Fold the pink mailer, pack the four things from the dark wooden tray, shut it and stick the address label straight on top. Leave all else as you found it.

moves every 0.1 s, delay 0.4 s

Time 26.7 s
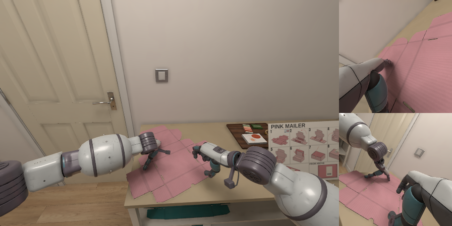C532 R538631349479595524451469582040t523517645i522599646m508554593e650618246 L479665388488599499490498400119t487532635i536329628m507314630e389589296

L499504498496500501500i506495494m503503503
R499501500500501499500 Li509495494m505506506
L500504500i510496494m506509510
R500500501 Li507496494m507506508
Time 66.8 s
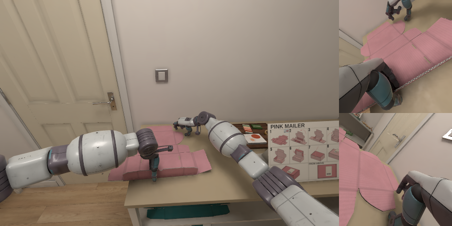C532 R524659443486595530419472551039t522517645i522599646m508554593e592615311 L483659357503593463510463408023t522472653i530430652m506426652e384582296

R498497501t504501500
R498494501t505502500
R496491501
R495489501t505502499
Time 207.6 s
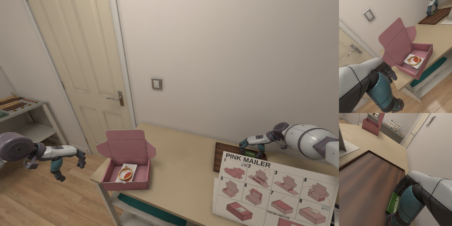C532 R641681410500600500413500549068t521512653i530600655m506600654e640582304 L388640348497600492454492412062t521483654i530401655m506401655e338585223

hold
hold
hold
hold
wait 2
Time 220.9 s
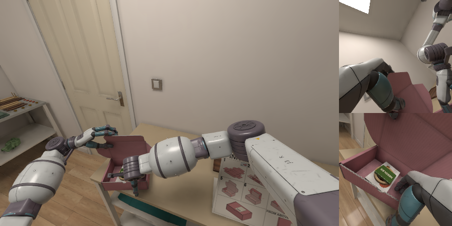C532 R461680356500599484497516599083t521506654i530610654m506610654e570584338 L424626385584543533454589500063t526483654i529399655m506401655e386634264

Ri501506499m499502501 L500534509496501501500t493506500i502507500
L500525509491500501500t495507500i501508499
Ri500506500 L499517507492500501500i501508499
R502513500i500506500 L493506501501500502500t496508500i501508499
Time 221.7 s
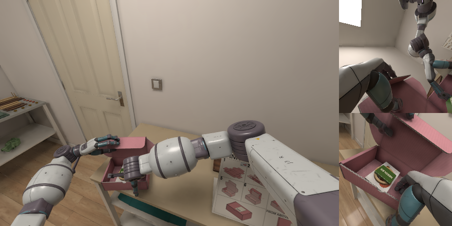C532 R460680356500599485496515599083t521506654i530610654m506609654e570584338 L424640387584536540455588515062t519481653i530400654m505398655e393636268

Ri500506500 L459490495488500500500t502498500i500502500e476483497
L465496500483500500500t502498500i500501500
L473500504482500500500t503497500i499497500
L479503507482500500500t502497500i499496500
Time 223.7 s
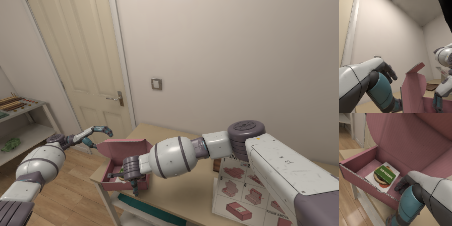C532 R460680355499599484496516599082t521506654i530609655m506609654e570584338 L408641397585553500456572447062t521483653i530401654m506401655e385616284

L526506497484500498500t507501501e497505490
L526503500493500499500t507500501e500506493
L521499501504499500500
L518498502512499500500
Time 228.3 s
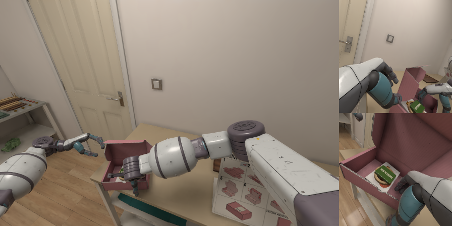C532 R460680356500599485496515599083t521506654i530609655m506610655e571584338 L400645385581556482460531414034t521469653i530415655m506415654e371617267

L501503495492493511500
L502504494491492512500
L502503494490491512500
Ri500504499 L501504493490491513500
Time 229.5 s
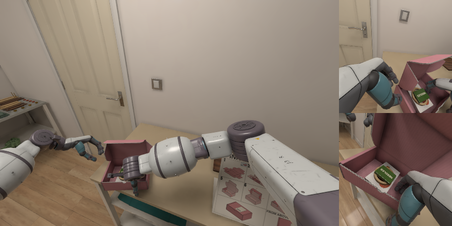C532 R461680356500599484496516599083t521506654i530609654m506609654e570584338 L401648378558579480481489402034t521469653i530415655m506415654e353604250

L507512494
L502506499
Rm500505502
Ri500504500
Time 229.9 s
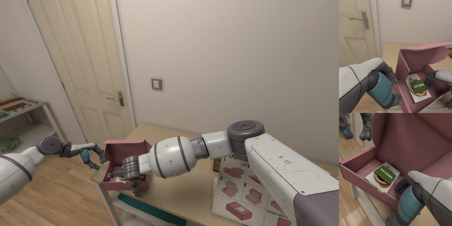C532 R460680356500599484496516599083t521506654i530609654m506609654e570584338 L407657370553582479487483402034t521469653i530415655m506415654e351604245

hold
Rm500505501
Ri500504499 L499503503
L499503504
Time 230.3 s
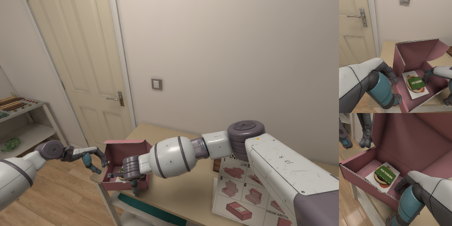C532 R460680356500599485496515599083t521506654i530609655m506609655e570584338 L409659368553582478487483402034t521469653i530415655m506415654e351605244

hold
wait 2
R502504499t500501500i500498500m500499501 L500507503
R503493499494500499500t500504499i500494500m500495500 L501512504
R503473497495498499500t500508500i500494500m500492500e508482504 L502512503
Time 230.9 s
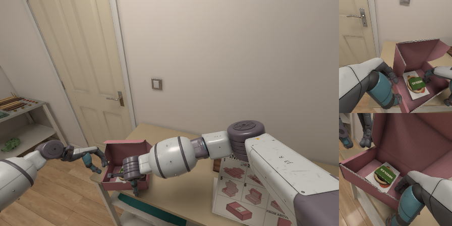C532 R460680356500599484496515599083t521506654i530609654m506609654e570584338 L409660369553582478487483402034t521469653i530415655m506415654e351605244

R504453494497495500500t500509500i500494501m500495500e512469506 L501508501i500499500
R506445492498493500500t500505500i500494500m500495500e516465505 L501509498i500496501
R509449492499492500500t500503500m500496500e519468503 L501511498i500494501
R515457498502488501500i500498500m500498500 L501512498
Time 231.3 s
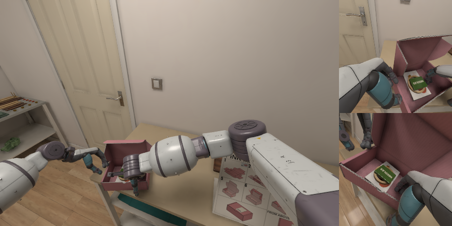C532 R462675354501598481495519598074t521510653i530605654m506605655e573580337 L409662369553582478487483402032t521469653i530418654m506415654e352606243

R521466504505485503500t501510499i500495500m500496499 Li499494501
R526472508507483504500t500501500i501500500m500499500 L502511498i499492502
R526475508507483505500i500501500e547481488
R526476508507483505500e547482485 Li498490502
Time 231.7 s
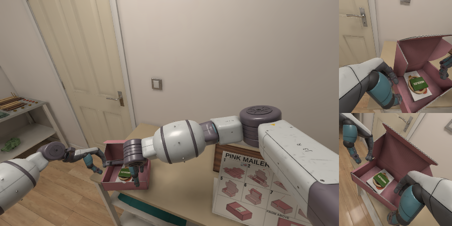C532 R464655352502598482485518597064t521516653i530599654m506600655e578570340 L409663370553582480487484402032t521469653i530419654m506415654e352607245

R525477509508484505500e547484482
R525477511508484505500 Li498489503
R524478513507484505500 Li499488503
R522481521508484506500
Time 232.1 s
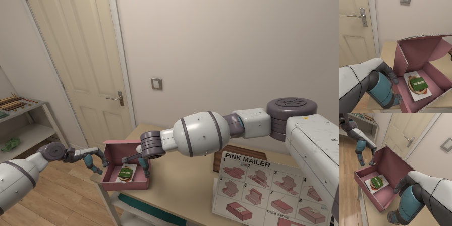C532 R474643355500600493461506592061t521518653i530599655m506599655e595561336 L409663370554582480487484402032t521469653i530419653m506415654e352607244

R519485531509486507500 Li499487502
R512493543509491508500e522500486 Li499487502
R505500552508495509500e510506493 Li499486502
R501504556508496509500e503512497
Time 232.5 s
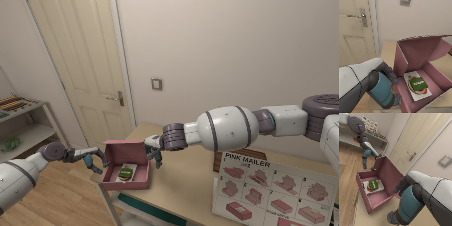C532 R486632361492599506438490578062t521517653i530599655m506599655e618554326 L409663370554582480487485402033t521469653i530418654m506415654e352607244

R498505555508497509500e498517500 Li499485502
R486512545507497508500e487523507
R474519534505498506500 Li498484503
R469521520 Li498484503
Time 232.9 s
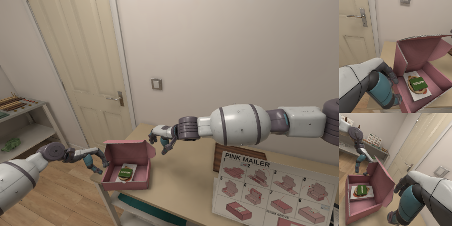C532 R489629378481597516432475569062t521517653i530599655m506599655e624554323 L409663370554582480487485402033t521469653i530418654m506415654e352607244

R473517509 Li498483503
R483511502
Li499481502
hold
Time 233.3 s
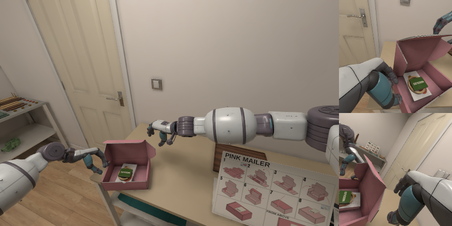C532 R480635395471593523432463564062t521517653i530599655m506599655e616564327 L409662370554582480487484402033t521469653i530418654m506415654e352607244

Li499481502
Li499481502
hold
R498502503 Li499480502
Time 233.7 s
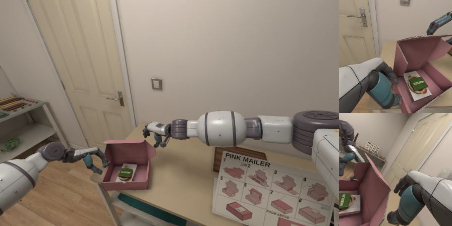C532 R476637396471593523433463564062t521517653i530599655m506599655e613567328 L409662370554582480487485402033t521469653i530417654m506415654e352607244

R498502505
R498503505 Li498479503
hold
hold
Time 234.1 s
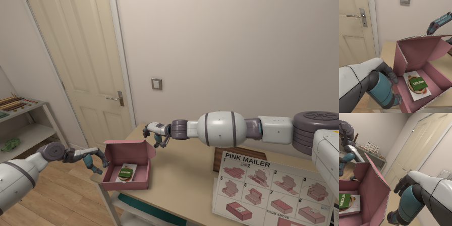C532 R476637396471593523433463564062t521517653i530599655m506599655e614567328 L409662370554582480487484402033t521469653i530417654m506415654e352607244

Li499478502
R499502502500500500500
R497502494502500501500
R495503483505500502500 Li499477501
R492504478504501501500
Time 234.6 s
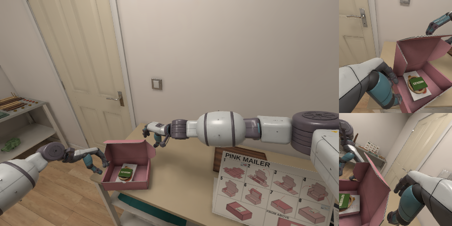C532 R476637396471593523433463564062t521517653i530599655m506599655e613568328 L409662370554582480487485402033t521469653i530416655m506415654e352607244

R489504479502501501500e500516496
R483504483501500500500
R479506487
R480508486t502501500 Li499489501
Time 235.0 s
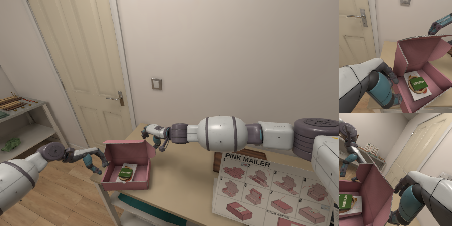C532 R474638390469591528434459563062t521517653i530599655m506599655e615575325 L409662370554582480487485402034t521469653i530415654m506415654e352607244

R485513483t504502500 Li499491501
R490517482t505503500 Li499493501
R494519482t506503500 Li499494501
R497521483t505503500 Li499495501
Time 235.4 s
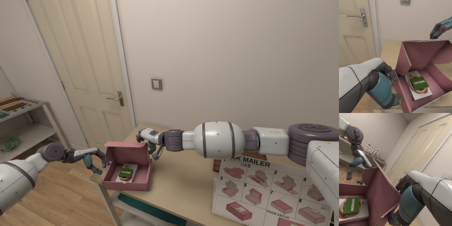C532 R467639383470591529434458562065t518515653i530599655m506599655e612579326 L409663370554582480487485402038t521469653i530406655m506415654e352607244

R498524484t504503500i501498500e500519493 Li499497501
R499526487e500518493 Li499498501
R500527490i501497500e500518492 Li499499501
R500524493t501503501i500496500e500516493 Li499500501
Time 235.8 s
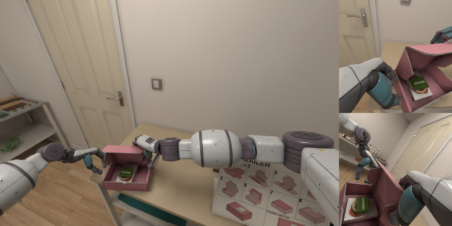C532 R465645375469591529434458562064t522516653i529601655m506599655e611587324 L409663370554582480488485402038t521470653i530408656m506415654e352607244

R500519496i500496500e499512495 Li499501500
R500513498e499508497 Li499502500
Rt499503500i500495500e500503499 Li499503499
Li500504499
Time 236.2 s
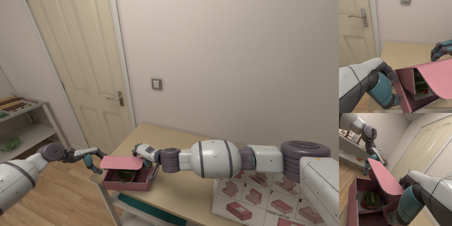C532 R465654371469591529434458562064t524516653i530601655m506599655e611592322 L409663370554582481488485402037t521470653i530409656m506415654e352607244

Rt499503499 Li500505499
Rt499503499i500495500
R500504500t499503499i500495500 Li499505499
R503503496500504500500t499503500i500495500 L506508497i499505499
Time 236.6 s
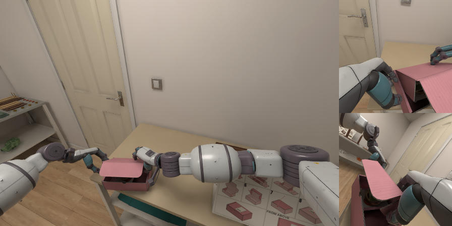C532 R465657370469590529434457562063t523517654i530601655m506599655e611595320 L409663370554582481488485402037t521470653i530410655m506415654e352607244

R506500492499507499500i500494500 L508508497i499506499
R509493487495503494500 L507507497
R510485485490499490500t500502500 Li500500501
R509482486488499488500e497452521 L502504499i500498501
R506484487487501488500i501496499e490456520 Li500498501
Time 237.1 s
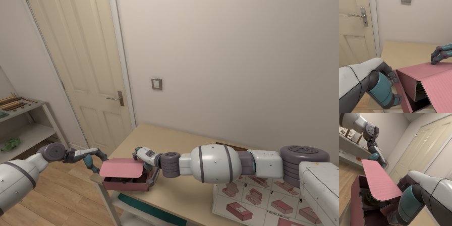C532 R466657369469590530437457564062t521517653i530600655m506599655e612598318 L410664370554582480488484402034t521470653i530416654m506415654e353607244

R503487488487504489500t500501500e484465519 Li500498500
R501489490487507489500t501500500i501500500
R498492492488509490500t500498500i500502500
R495492494489510491500i500503500
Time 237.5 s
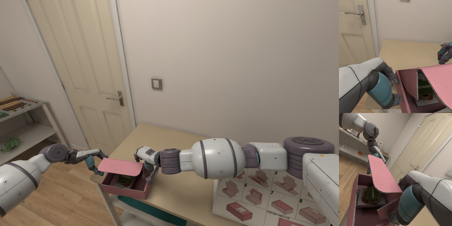C532 R470651363480596521434471569060t521518653i530597655m506599655e612586323 L411665369553582479487483402033t521470653i529417654m506415654e353607244

R492495495490512492500i499503500
R490496497491513493500i499503500
R487498499492515495500
R483500501493516496500t501500500i500501500e467499511
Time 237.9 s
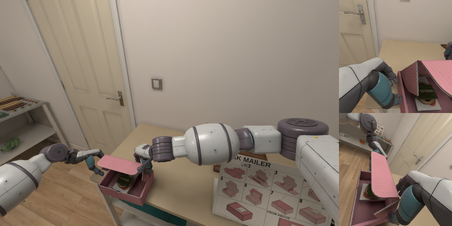C532 R471646358495600505438493578059t521518653i531596654m506599655e605574330 L411665369553582478487482402034t521470653i529415654m506415654e353607244

R479503502494516497500
R477504504497515498500 Lt501500500
R482507505504512500500t503503500
R487510505510508502500t504504501 Lt502500500i501500500
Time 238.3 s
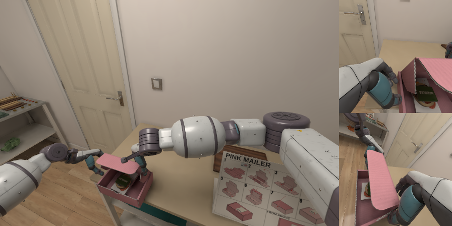C532 R467644356504599490457510589064t520515653i529599654m506599655e590573336 L411665369553582478487482402034t521469653i529415654m506415654e353607244

R492514504513505503500t504509500i500497500m500498499 Li502501500
R492516505513504502500t504515500i500494500m500497499e490512499 Lt500501500
R494515506511503501500t504511501i500496500m500498500e490509500 Lt499500500i502505500
R494512507508503500500e491507500 Li503508499
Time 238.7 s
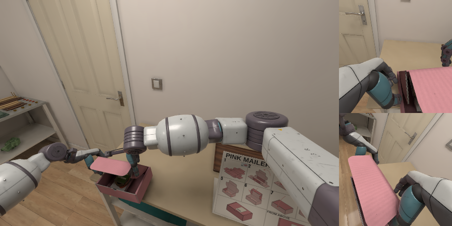C532 R460645358503599488472512595068t518511653i530600654m506599655e582574338 L410665369553582479488482402034t521469653i528414654m506415654e353607244

R495511505504502499500e491506501 Li503510499
R495509506 Li503511499
Li503513498
R496508506499503498500 Li504514498
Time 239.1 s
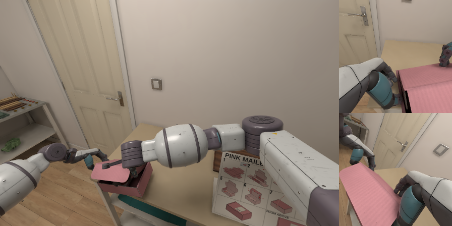C532 R458648360497600506476493597066t515511652i529598654m506597654e580578338 L409664370553583480490483402038t522469653i527408655m506415654e352607245

Li504515498
R497509505499503499500 Li504516497
R499510504499503500500 Li504517497
R502512503500503501500 Li504518497
